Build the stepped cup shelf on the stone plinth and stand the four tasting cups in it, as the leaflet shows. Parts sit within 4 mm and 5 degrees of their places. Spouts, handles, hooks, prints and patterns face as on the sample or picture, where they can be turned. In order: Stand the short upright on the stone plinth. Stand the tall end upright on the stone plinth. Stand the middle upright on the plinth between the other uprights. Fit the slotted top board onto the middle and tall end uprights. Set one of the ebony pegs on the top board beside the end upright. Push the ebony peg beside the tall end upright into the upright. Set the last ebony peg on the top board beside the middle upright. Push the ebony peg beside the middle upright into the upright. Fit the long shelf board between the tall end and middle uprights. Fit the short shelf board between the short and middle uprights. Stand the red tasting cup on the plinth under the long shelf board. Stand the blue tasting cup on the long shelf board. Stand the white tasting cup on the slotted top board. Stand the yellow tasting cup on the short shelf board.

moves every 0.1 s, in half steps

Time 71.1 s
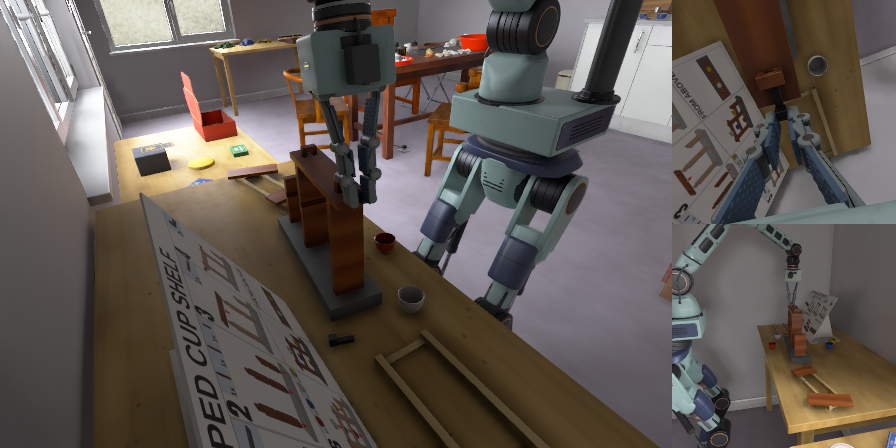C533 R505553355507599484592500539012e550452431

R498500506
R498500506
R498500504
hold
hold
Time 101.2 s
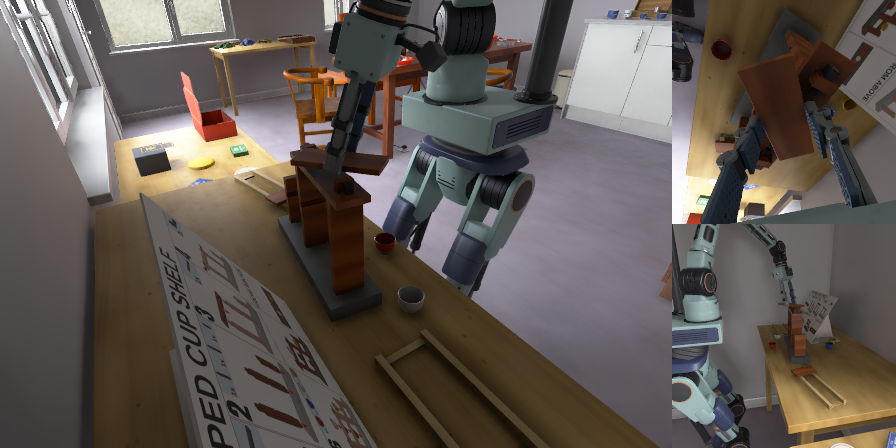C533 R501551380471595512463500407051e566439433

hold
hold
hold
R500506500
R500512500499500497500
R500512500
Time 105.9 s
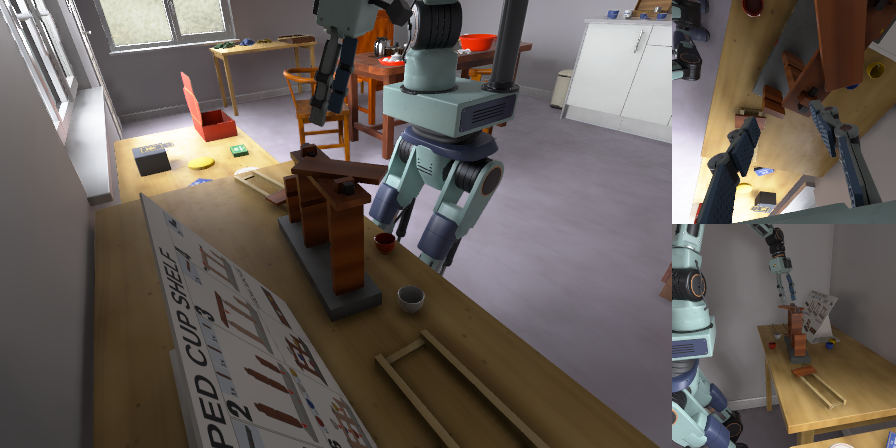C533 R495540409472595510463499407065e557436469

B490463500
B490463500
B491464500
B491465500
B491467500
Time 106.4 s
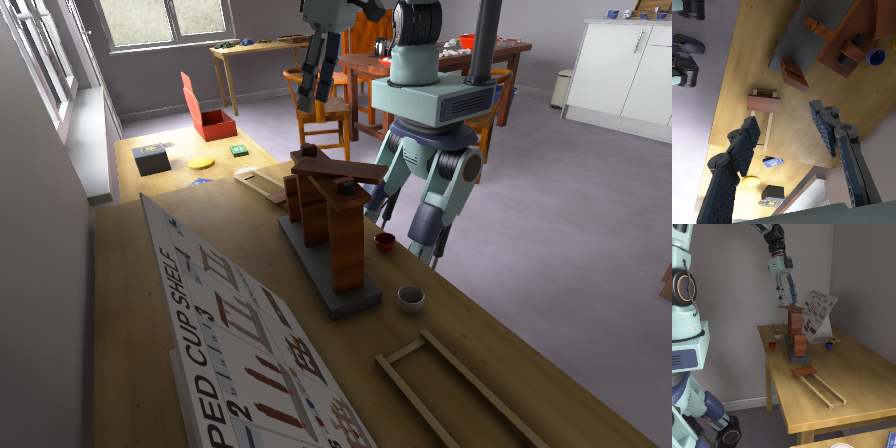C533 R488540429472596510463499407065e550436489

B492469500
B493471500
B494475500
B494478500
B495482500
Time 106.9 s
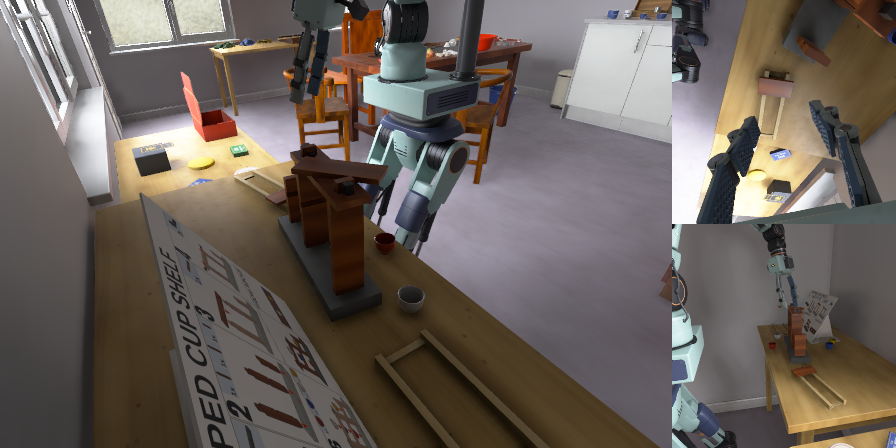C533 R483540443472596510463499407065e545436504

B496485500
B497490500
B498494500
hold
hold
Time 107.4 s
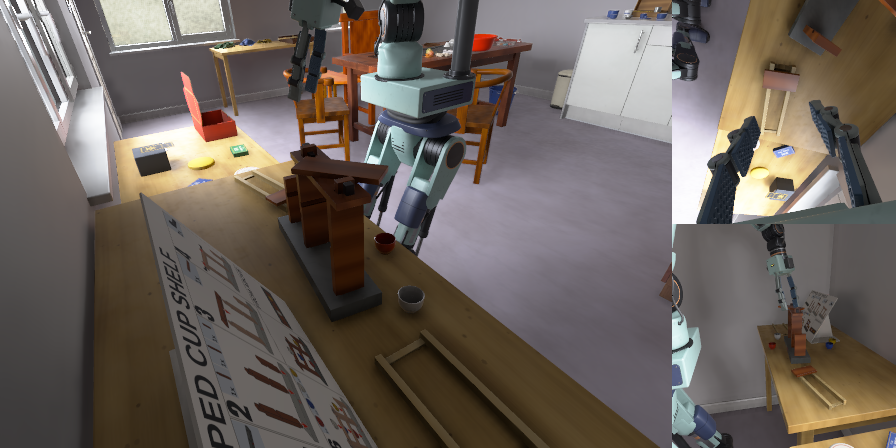C533 R482540449472596510463499407065e544436509

R499498487497488501460
R498496473495472502460
R498494458492454503460
R497494445491440505465
R498496436491430507500
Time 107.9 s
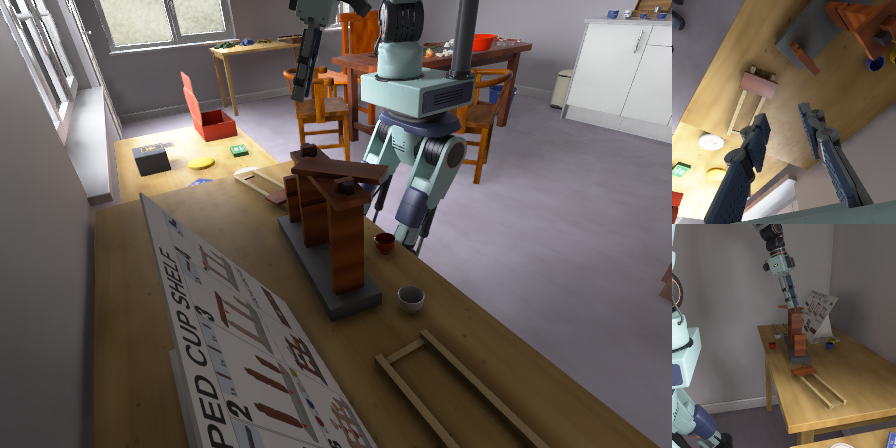C533 R482539439469595496494494400032e543435511

R499498435489428511500
R502504438487426516500
R507508442485426520500
R510510444486424524500
R511514448484426528500
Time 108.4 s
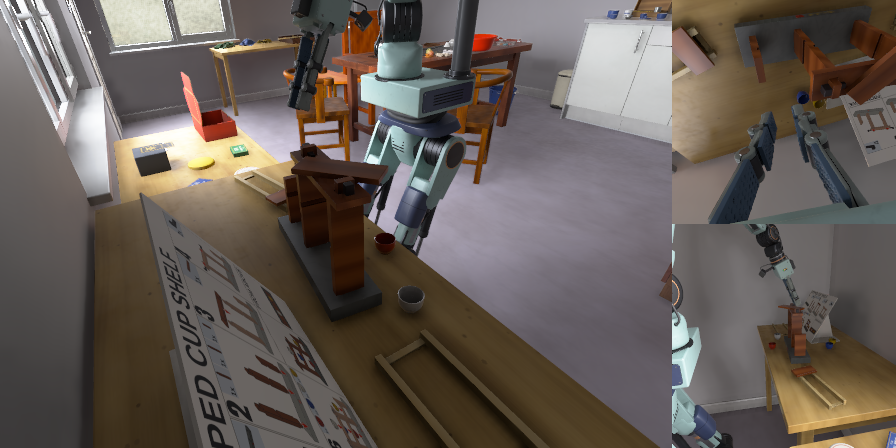C533 R483541423468587463561489422023e540434515

R512514455485434531500
R513512464487442531500
R515512465486444533500
R514514467485440541500
R520514467482438549500
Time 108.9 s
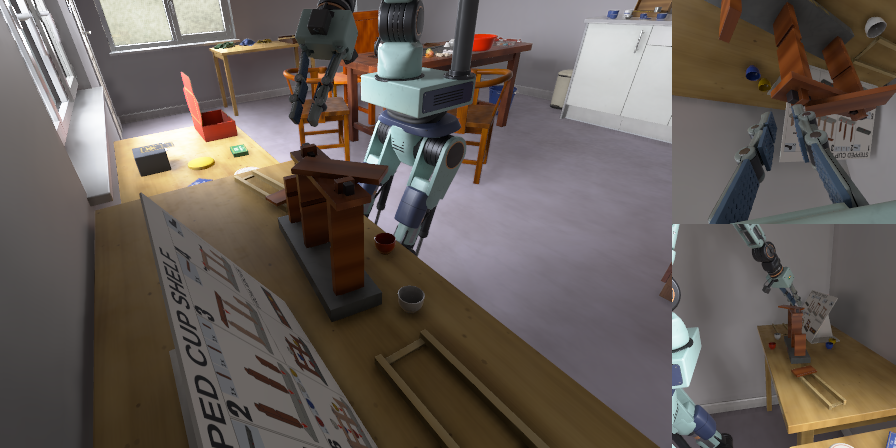C533 R486544412472571435595509470023e531435516

R526514468481440551500e463514480
R529514473481444555500e468518467
R526514478480450559500
R531514483478452562500
R531514487476456564500
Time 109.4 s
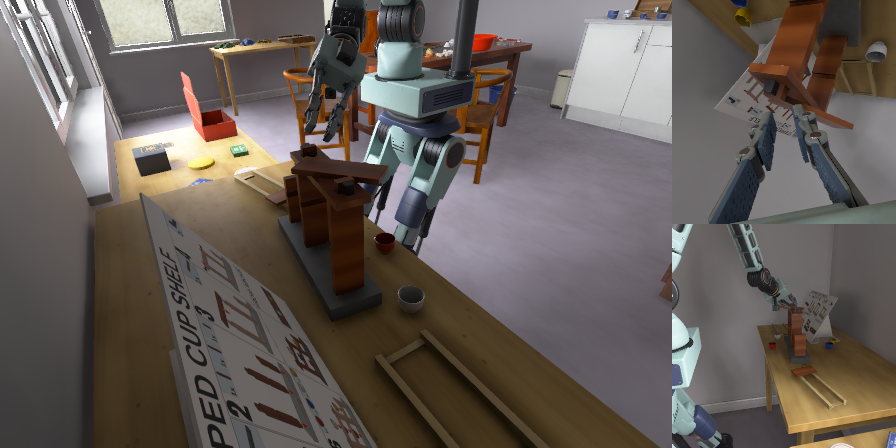C533 R493548405481544412581558511023e524440506

R532516492475462565500e463552428
R533522494473466569500
R535528499473472569500
R540532504472476568500
R535530499473482560500
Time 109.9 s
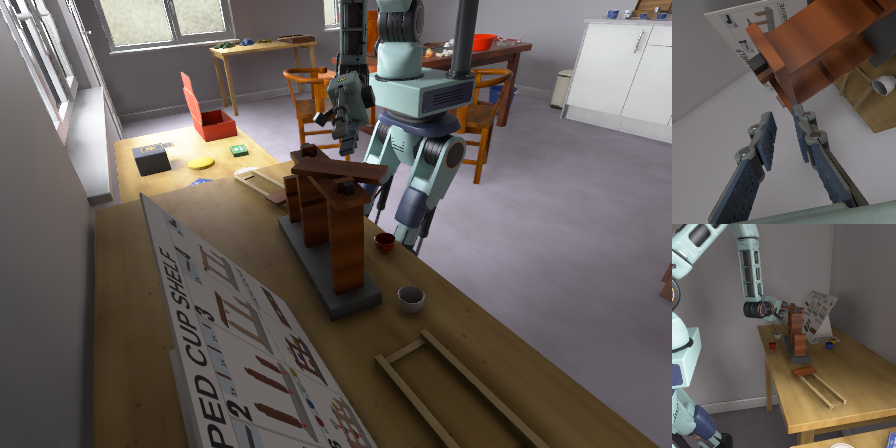C533 R503555404491512401525596510023e515459484

R527524487478488547500
R517516479487492531500
R507506473494496515500
R499500476
hold
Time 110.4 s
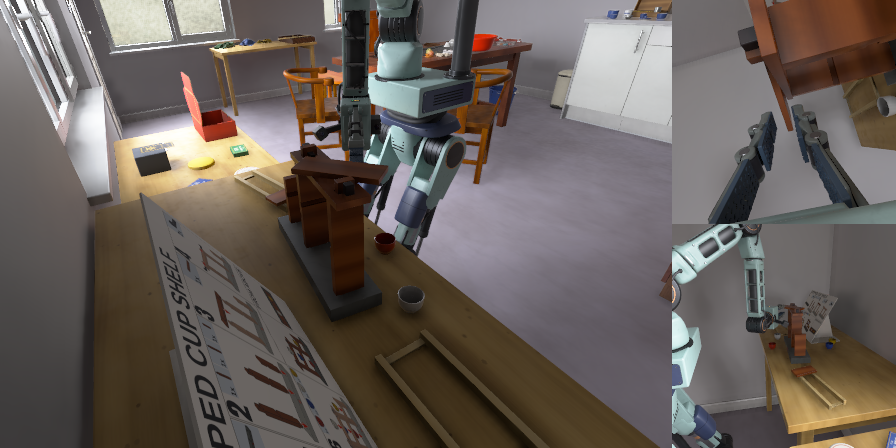C533 R507559399496500400500600500023e515471473

hold
hold
hold
R501500483
R500500468
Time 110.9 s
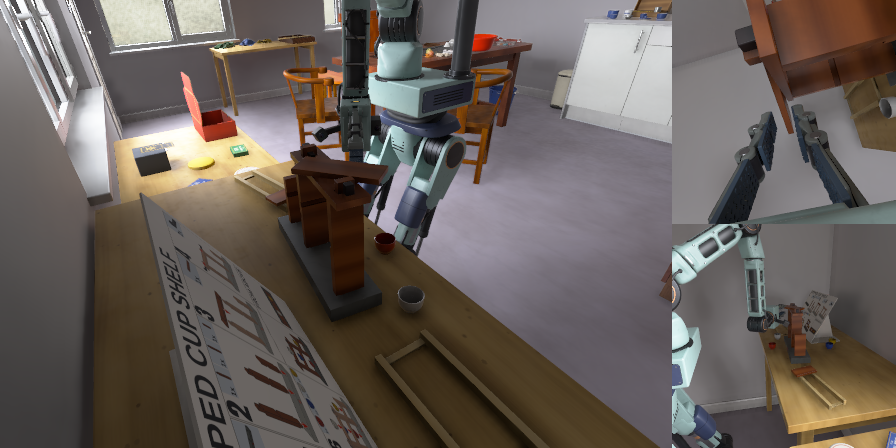C533 R507558397496500400500600500023e515471473

R501500461
R498498462
R498498464
R500500470
R499500476
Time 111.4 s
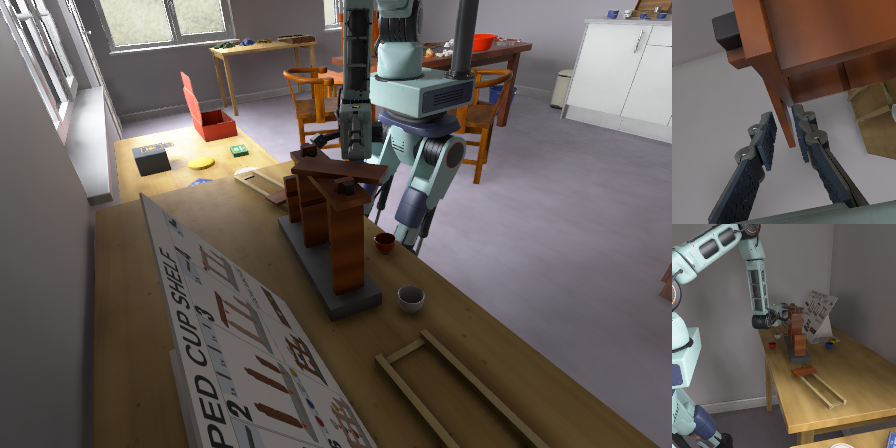C533 R507558387496500400500600500023e517472472

R499498482
R500500489
hold
hold
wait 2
R500500500500500500477
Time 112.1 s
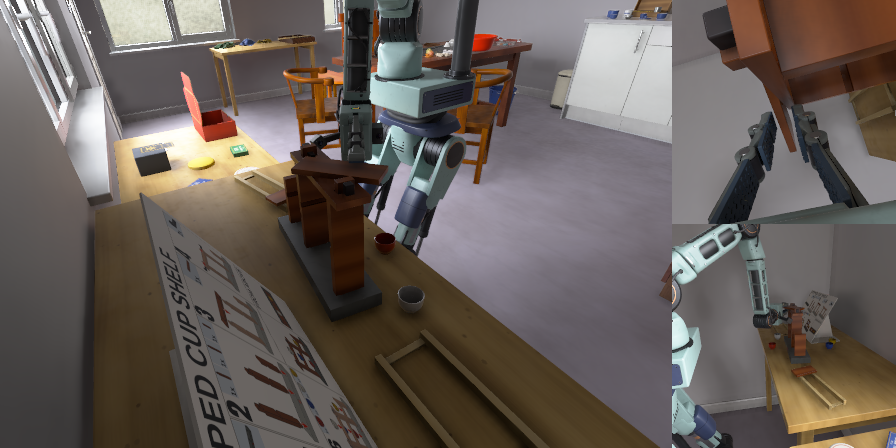C533 R507558385496500400500600500023e517472472

hold
hold
hold
hold
hold
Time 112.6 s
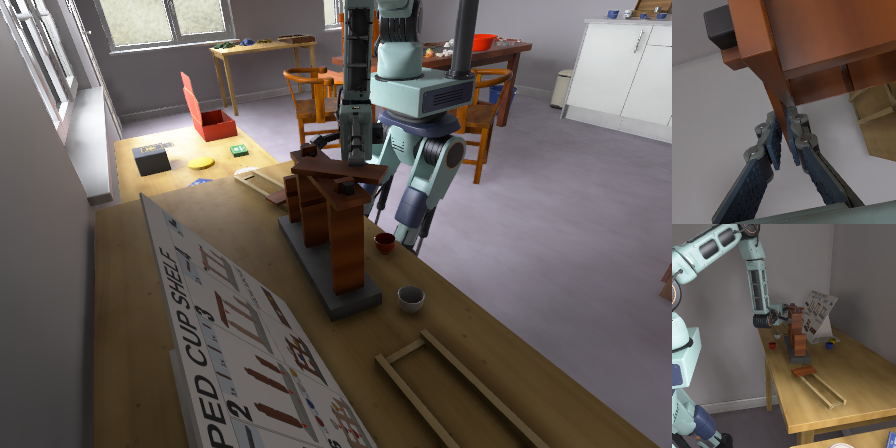C533 R507558385496500400500600500008e517472472

hold
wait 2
R513490495
R528480490500502500500
R545478491500516500500
R555486497498532499500
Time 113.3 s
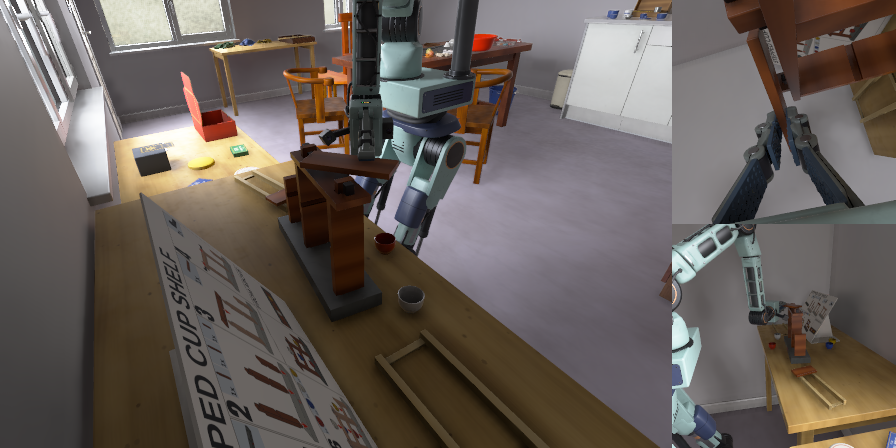C533 R512555384492500400501600500008e522469472

R553496509498548499500
R543504522499562502500
R538508529499568502500
R537512531500568500500
R528536527500554500500
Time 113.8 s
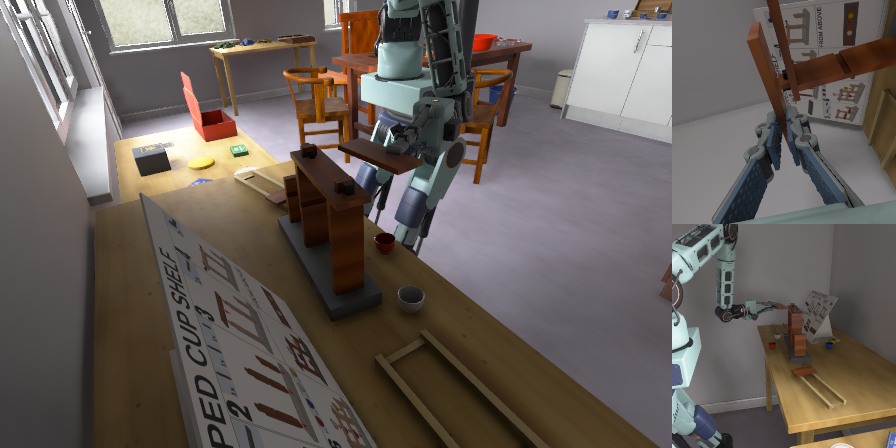C533 R524556389441500419500600499008e542473465

R518566520500540500500
R501590507500520500500
R492600499
R477580493e490572476
R467554486
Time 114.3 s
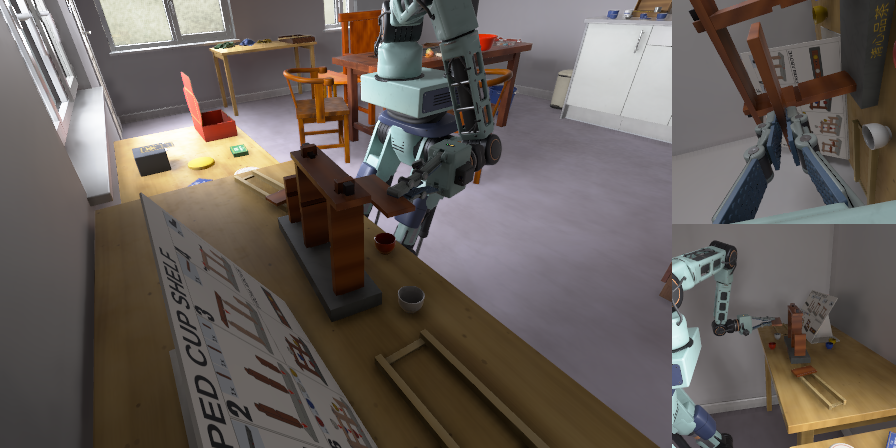C533 R524578391427499432500600499008e548496456

R465532485
R472516488
R485506494
hold
hold
hold
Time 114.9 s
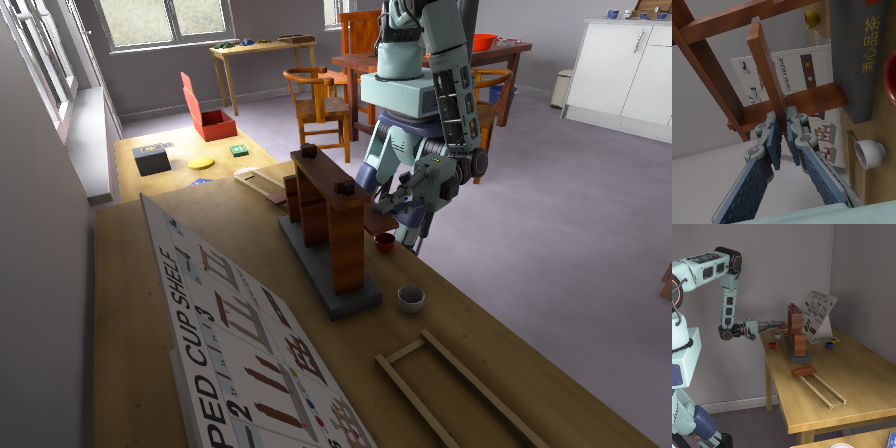C533 R518583388427500431501600500008e545500455

hold
R487498495
R474498489502502501500
R478500491
R489502495
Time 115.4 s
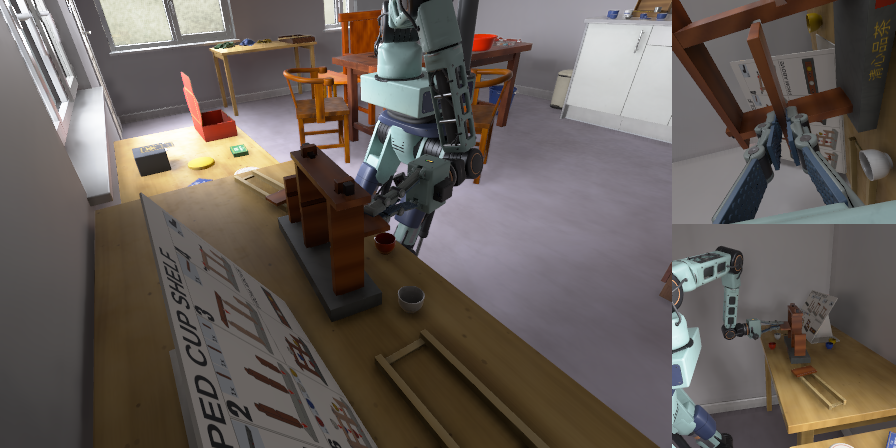C533 R514582386427501432501600500008e544499455

R494502498
R494500498
R494502498500500500500
R493502497
hold
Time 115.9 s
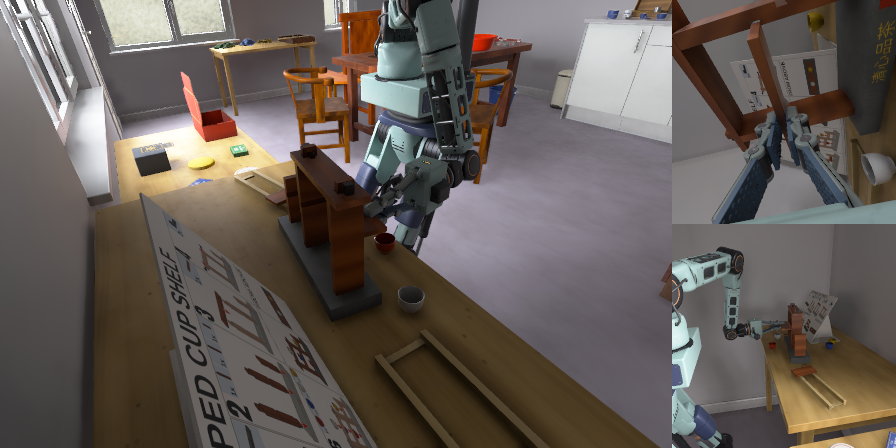C533 R513582386427500432500600500008e543500455

hold
hold
R491502496
R482502490
R475502487
R474502489
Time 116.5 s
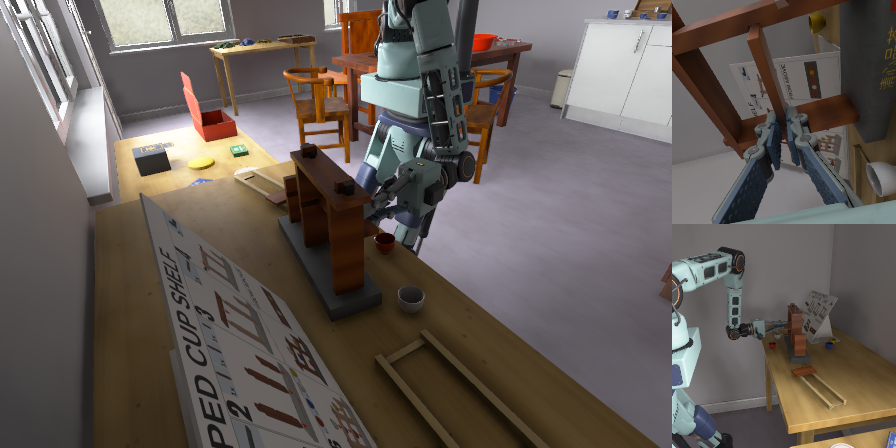C533 R509582384427500432500600500008e541500455

R474502489
R475502487
R477502488
R480504492
R485504494
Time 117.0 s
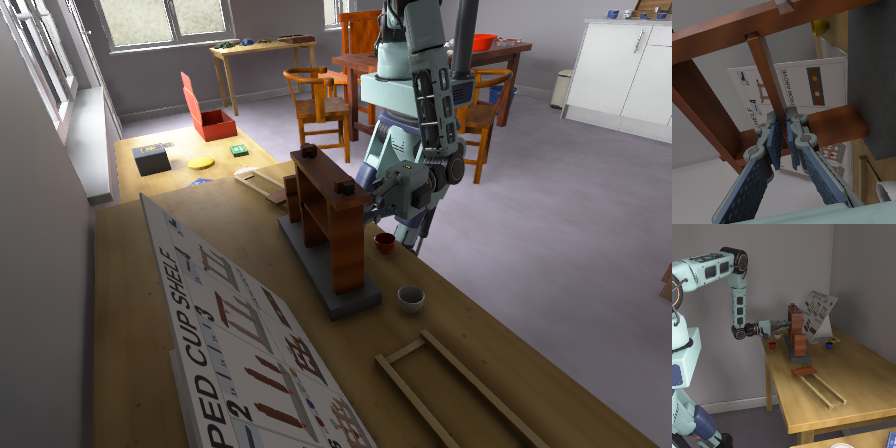C533 R503582381427500432500600500008e539500455

R491504496
hold
R498504499
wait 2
R500500500
hold
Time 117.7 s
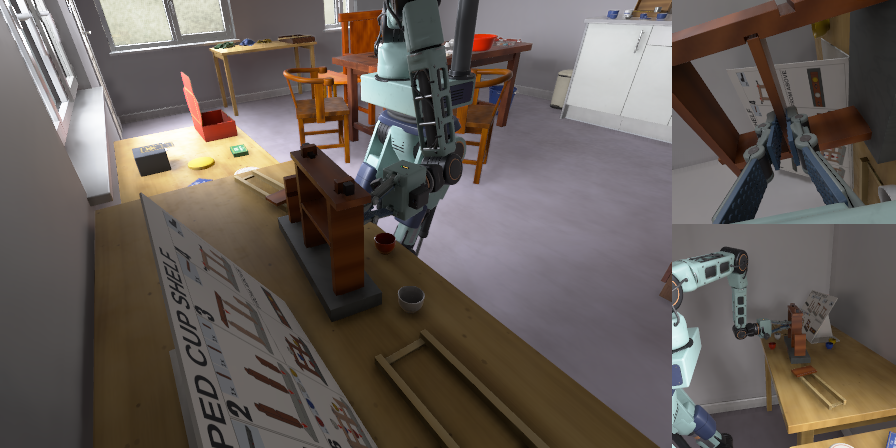C533 R502582381427500432500600500008e538499455

hold
hold
R500502500500500500540
R500502500500500500540
R500500500500500500540
R500498500500500500540
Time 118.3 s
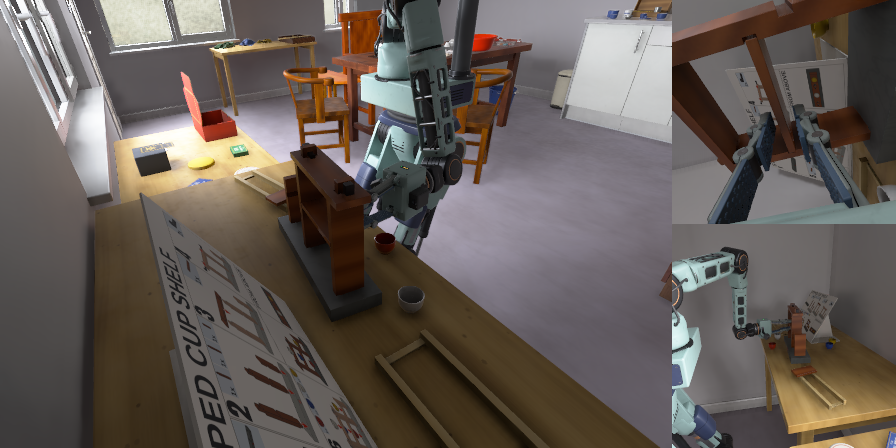C533 R502583381427500432501600500032e538499455

R500498500500500500536
hold
hold
hold
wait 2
R514500512
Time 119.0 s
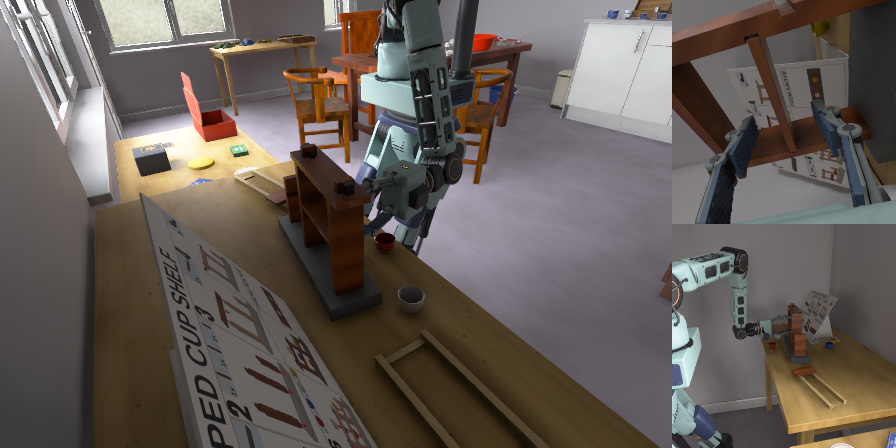C533 R502582381427500432501600500068e538499455

R530500528
R539500542501502498500
R534498553503506497500
R512490570510516491500
R487482583516528483500
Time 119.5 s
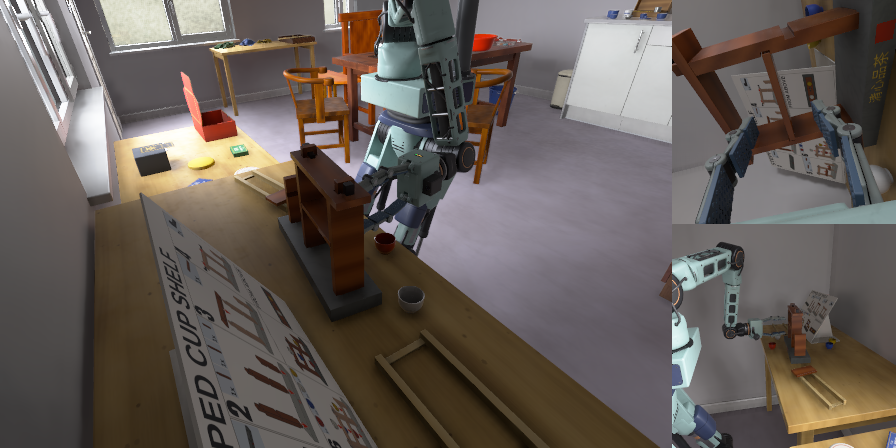C533 R509582394423506436504600504068e541494456

R466480592518536477500e460428529
R459480598520540474500e448424537
R456482601519542469500e447422545
R458484602518542466500e445422553
R458488602515544463500e440426560
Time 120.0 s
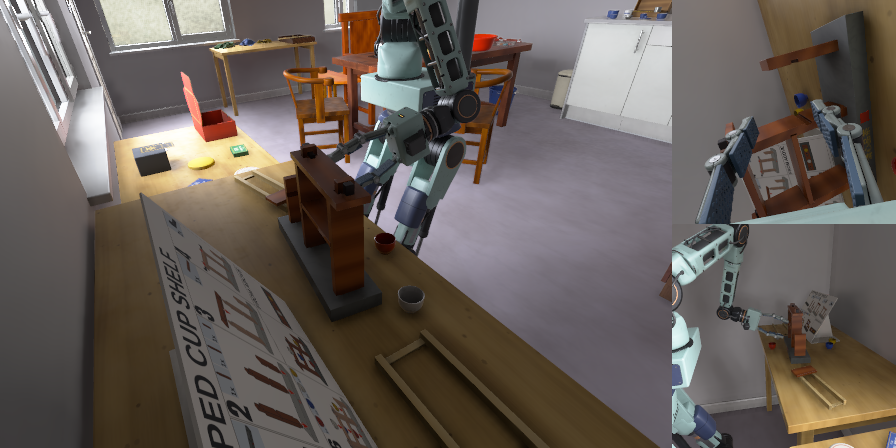C533 R500576421412536469534593514068e528473468

R459490600512544460500e439430568
R461492599507544457500e439430579
R465496596503544456500e440434588
R465500589497544451500
R465502585490546450500
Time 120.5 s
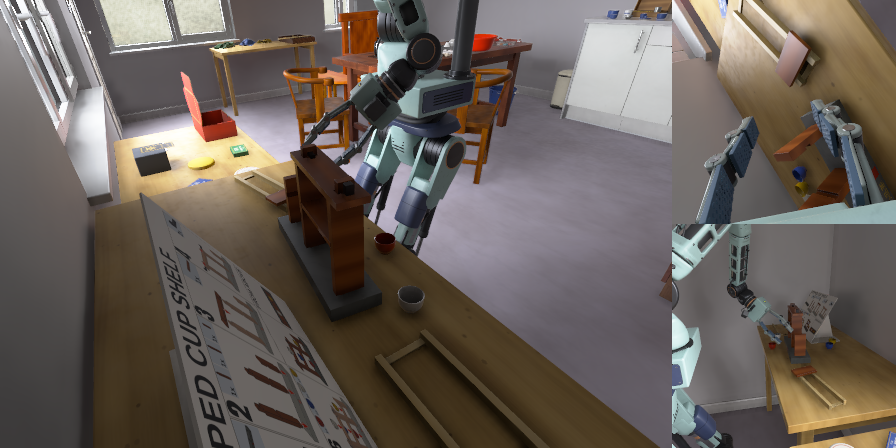C533 R490575447429571503571571497068e513454490

R463504573482546449500
R460508559472546452500
R455512546465548455500
R449514533459546459500
R442516515454544470500
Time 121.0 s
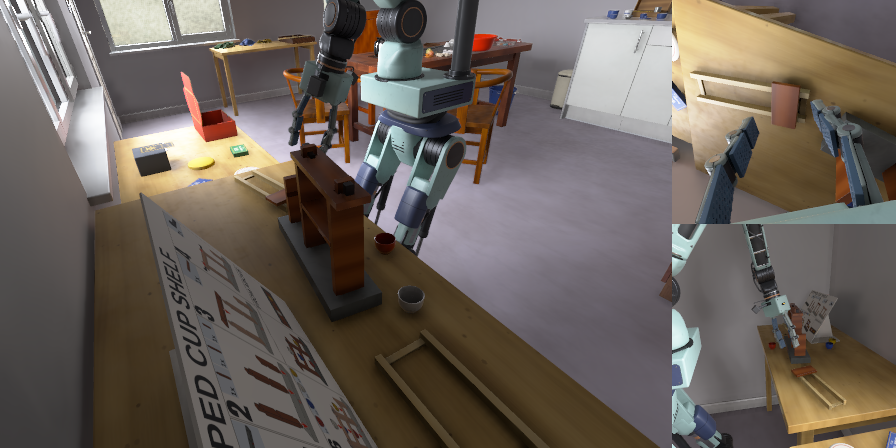C533 R478577462468595501582528449068e503444519

R439520501453540478500
R448528494463532485500
R460534492473522491500
R477534493486510496500
R493528495
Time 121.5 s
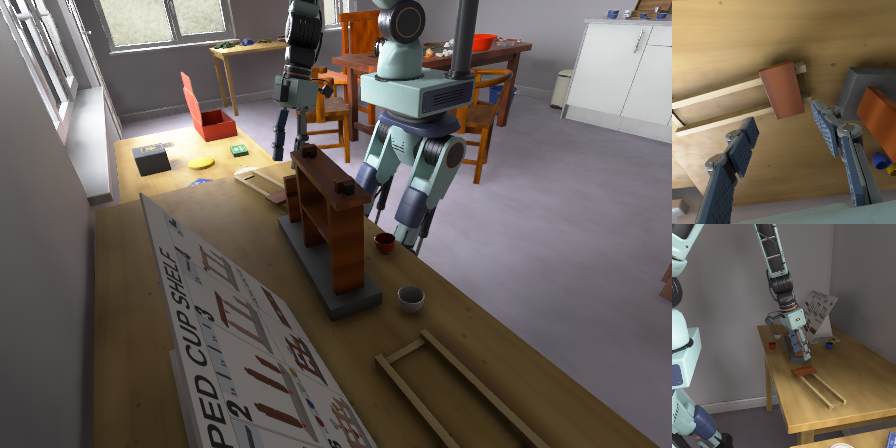C533 R466585461479595479567498426068e496447526

R498516499
hold
hold
hold
R498518495
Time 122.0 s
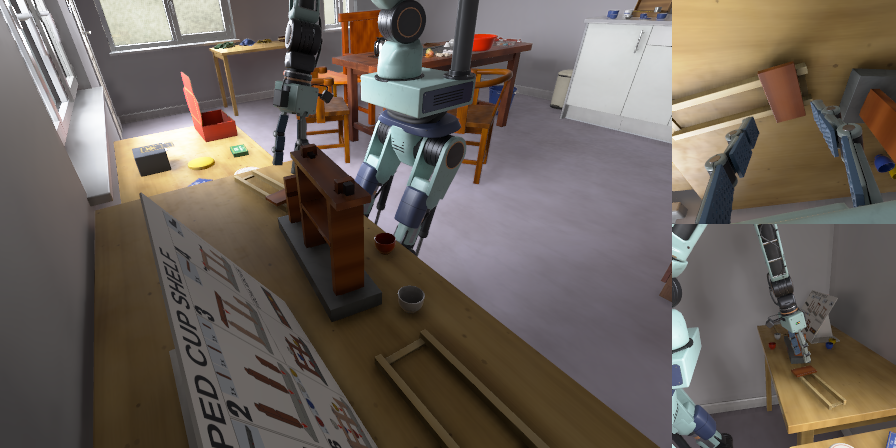C533 R466587461478595479567499426068e495447524

R497538492
R495550491
R495552491
R495544491
R496534494
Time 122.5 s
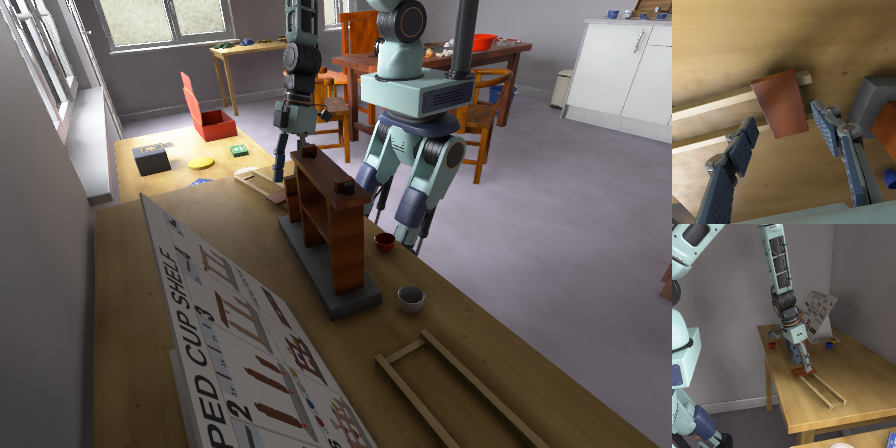C533 R465599459478595479567499426068e490455514

R495528496
R495522496
R499512497
hold
hold
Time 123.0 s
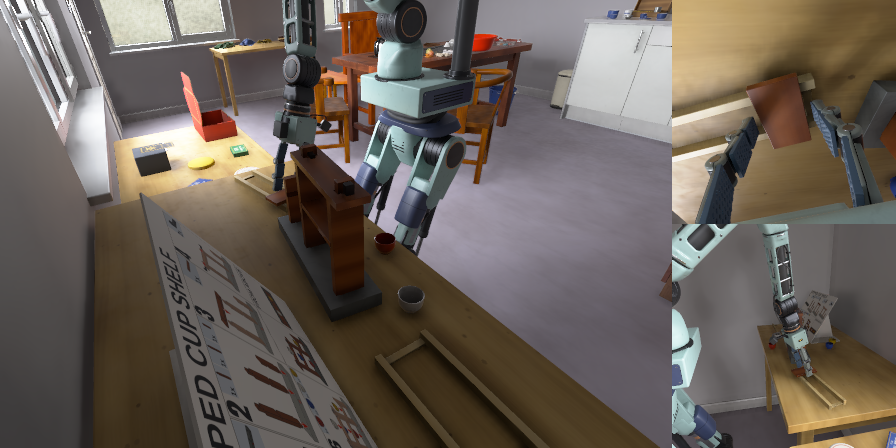C533 R464604458478595479567499426068e487458512

hold
R500500500500500500460
R500500500500500500460
R500500500500500500460
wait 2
R500500500500500500460
R500500500500500500460
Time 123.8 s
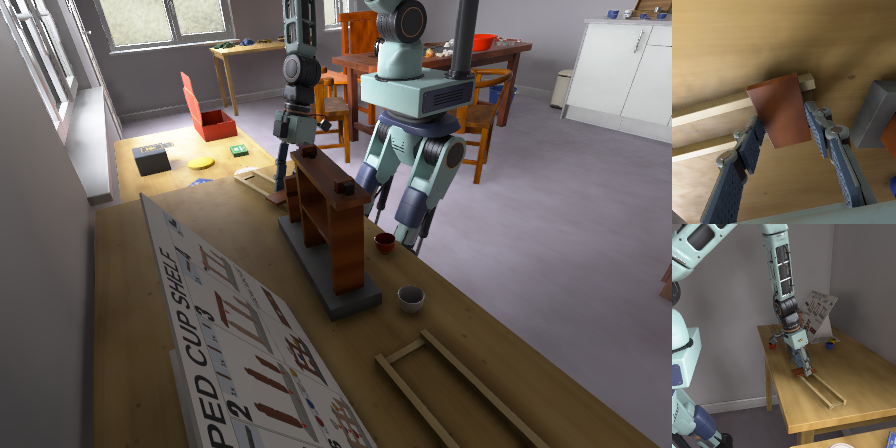C533 R464604458478595479567499426052e487458512

R500500500500500500490
R500500500500500500490
R500500500500500500490
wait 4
R499480502
R500458500
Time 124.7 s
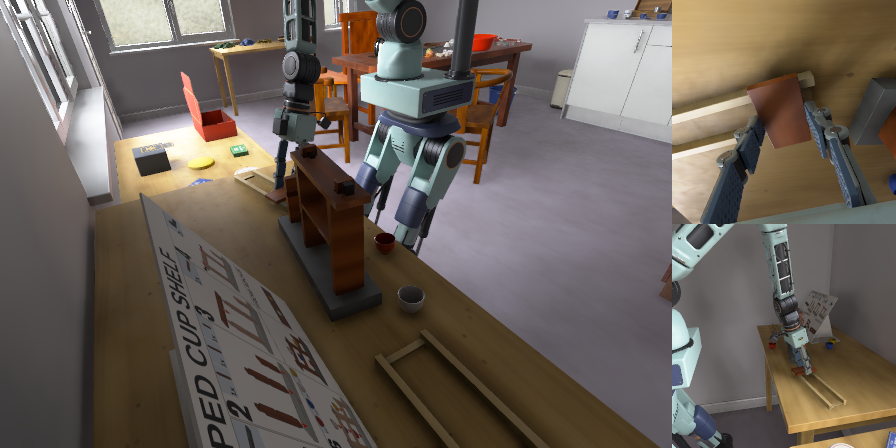C533 R464601458478595479567499426051e489457512

R500442494497502501500
R500436485495504502500
R498426464490510504500
R499422445482512506500
R510420435480492511500
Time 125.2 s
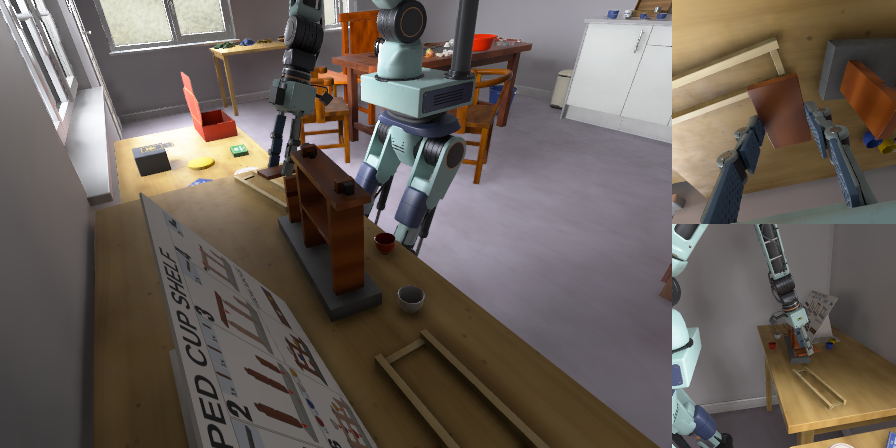C533 R464581449473592471563494423051e499447518

R524422438482464516500e563460511
R540438456486442518500
R552456470493432517500
R560474480498428516500e509488530
R570486483500426515500e495496528
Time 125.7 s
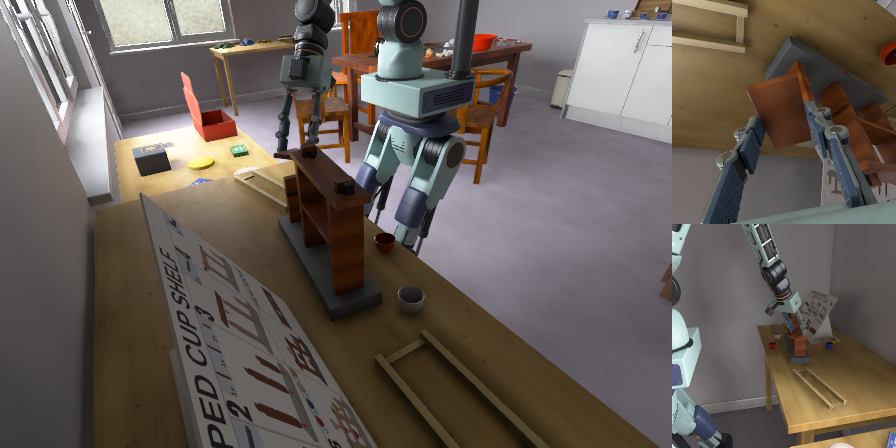C533 R477568439482585450596502471051e510439523

R575496486501430509500e493500512
R585508479500432504500e496504488
R588524461503442497500e495514455
R585534447508452490500
R560540449518466492500
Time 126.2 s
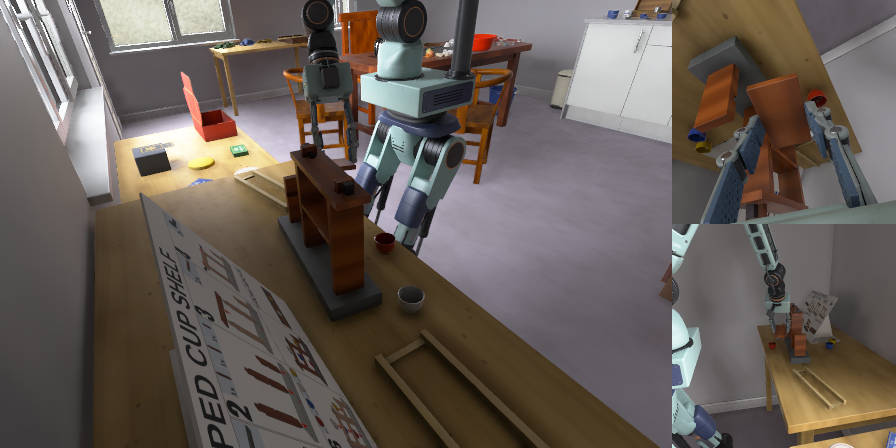C533 R500573429512587452597501525051e509442516

R532540459527478498500e532528407
R514538467528484505500e533530414
R492536473521486511500
R479530478514488512500
R475522483
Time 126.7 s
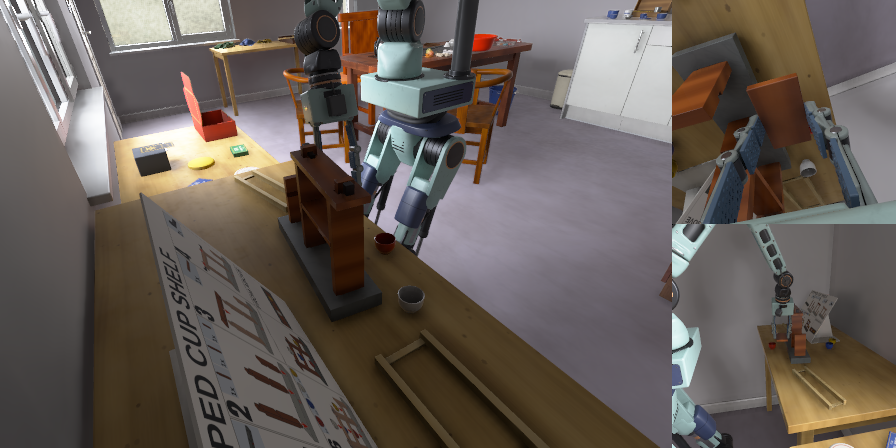C533 R499583421512595472592500539051e516450494

R477514488501498503500
hold
R496500498
hold
hold
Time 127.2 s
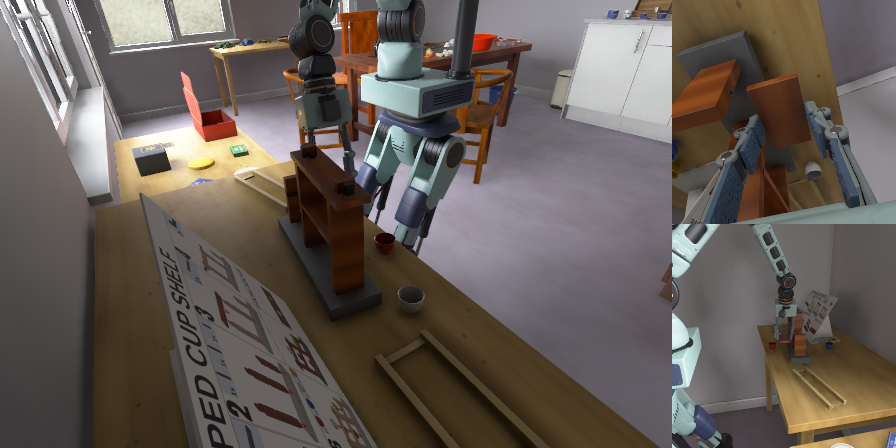C533 R497584420512595472592500539051e514452492

R493500497
R485500494
R482500492
R486498492
R492500494
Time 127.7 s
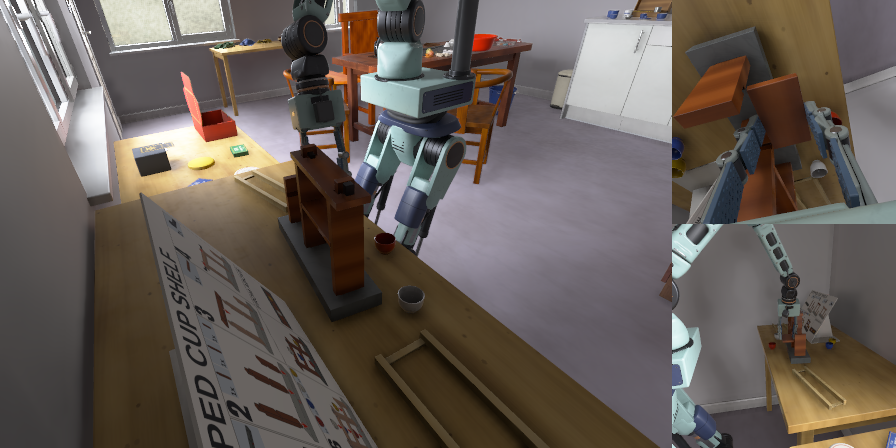C533 R493584419512595472592500539051e513453492

R493500497
R494502498
R494502498
R494502498
R494502498
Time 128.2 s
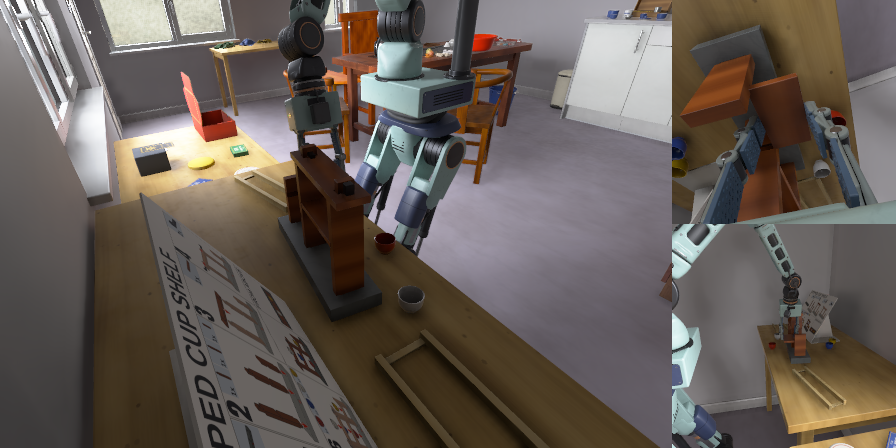C533 R492585418512595472592500539051e512454491

hold
hold
hold
R491502496
R482500492
R474500489
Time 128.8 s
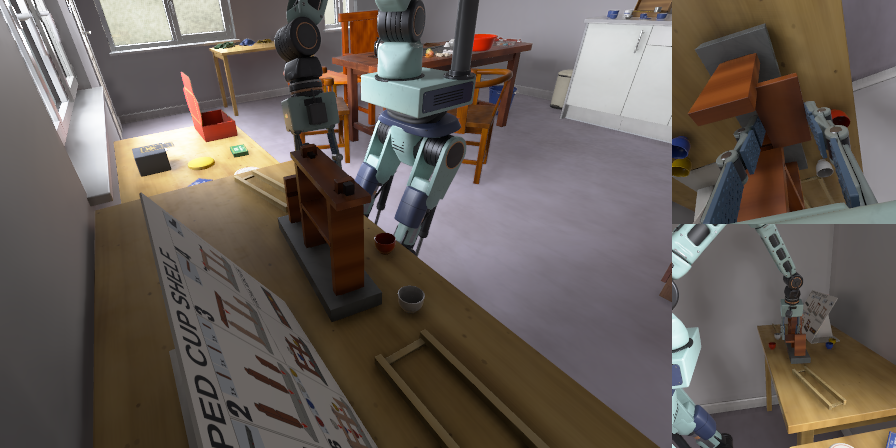C533 R490585417512595472592500539051e511455491

R474502489
R474502489
R474502489
R476502490
R480502492
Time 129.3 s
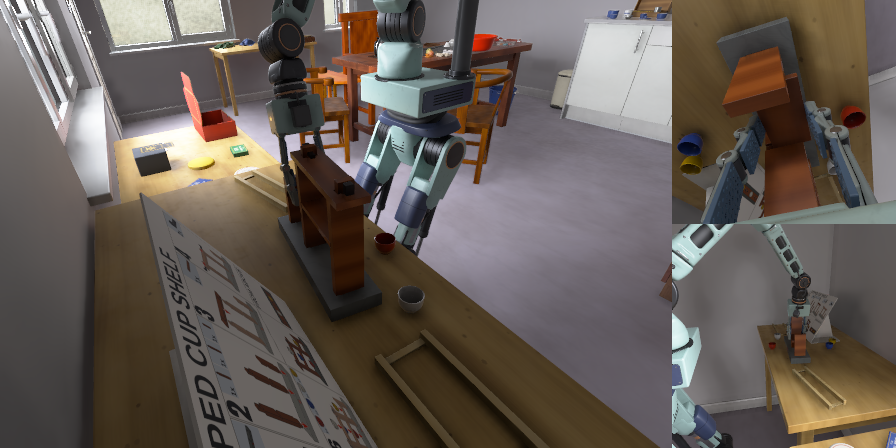C533 R483584414512595472592500539051e508458489

R486502492
R492502494
R496502498
R498502499
hold
hold
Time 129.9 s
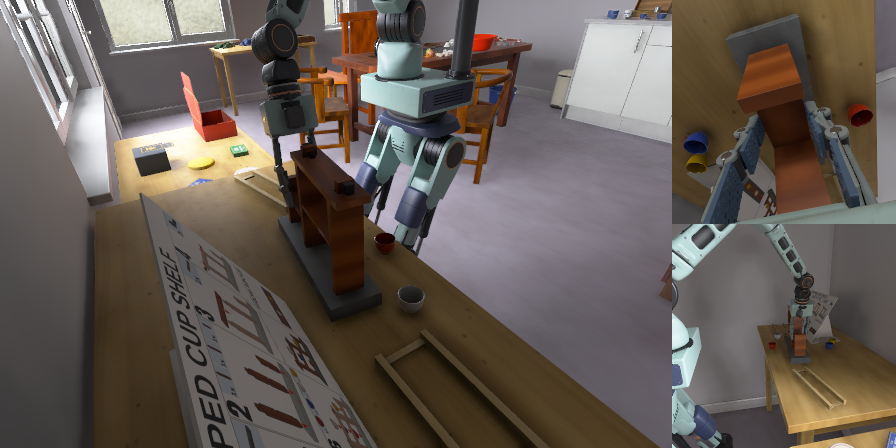C533 R480584413512595472592500539051e507459489

R500500500
hold
hold
hold
R500500500500500500513
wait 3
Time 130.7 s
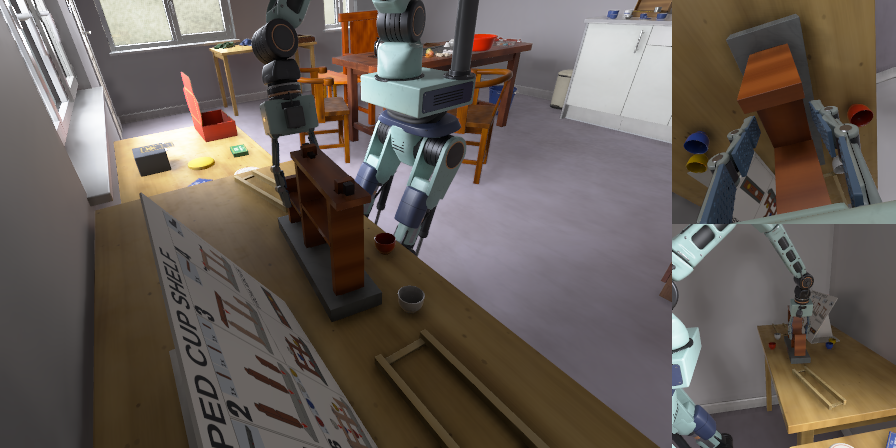C533 R480584413512595472592500539065e507459489

hold
hold
R498480506
R496458514
R501444518497504501500
R514448514497512503500
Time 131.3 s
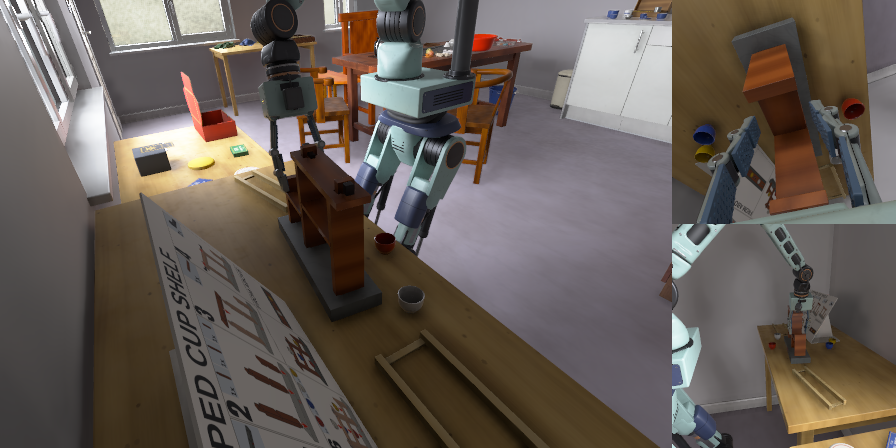C533 R481575416510595470593501537065e509454493

R544476503491530505500
R575510492484548508500
R592528486479556509500
R595530485475558507500
R595530485472558506500
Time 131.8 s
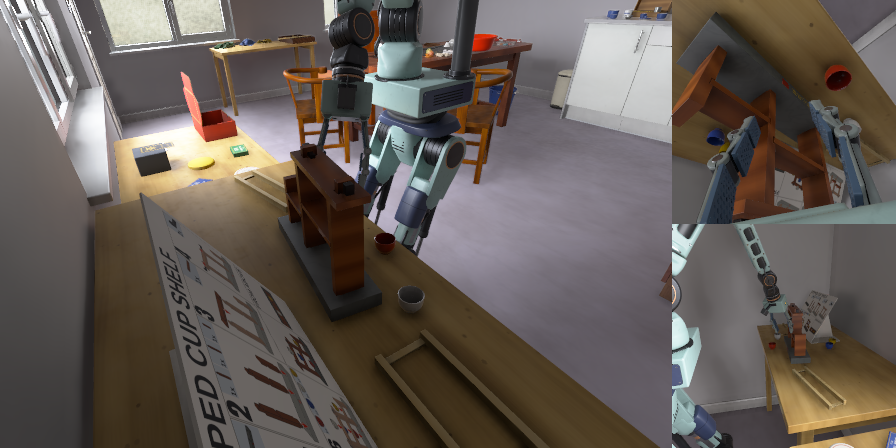C533 R502579413486588454599510489065e527446495

R594530487468558504500
R593530489466556503500
R587528489466550503500
R571532486469540502500e536548439
R547534485476528501500
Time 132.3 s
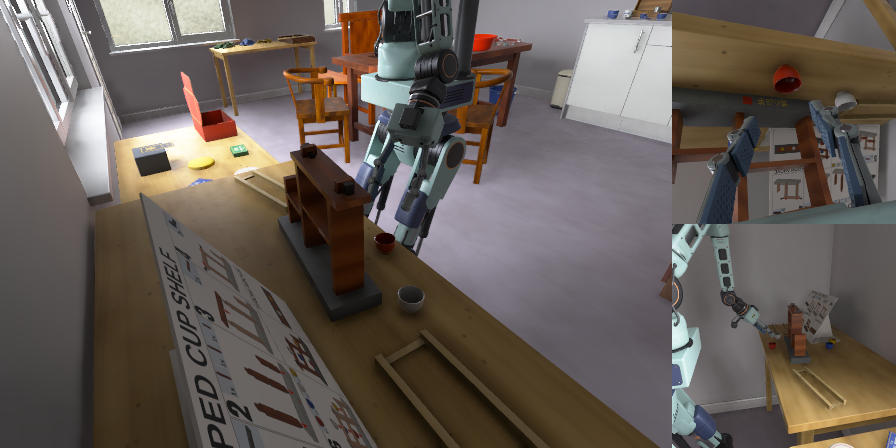C533 R525588410460572443583502444065e541454481

R518532484487514499500
R501526487496504500500
R495514491
R497504497
hold
